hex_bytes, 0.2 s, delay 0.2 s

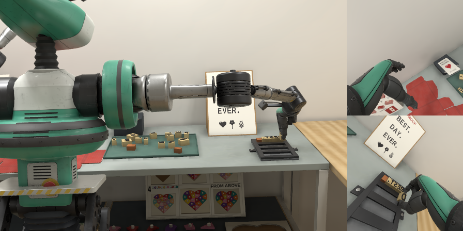R 381 494 1623, 6 97 24, 1 -24 97, 11, tips 15 29 124, 15 65 125, 6 45 63, -10 42 56, -22 42 51. L -406 150 1786, 0 100 0, -1 0 -100, 96, tips 15 12 123, 21 -106 124, 4 -106 125, -13 -107 122, -28 -104 102. Base. Camera 551, -1 25 97, 100 4 0

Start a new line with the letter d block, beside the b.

80A7CC84B7F97FD817FFF800800800800800800800800800800800800800800800800800800800800800000800800800800800800800800800800800800800800800800800800
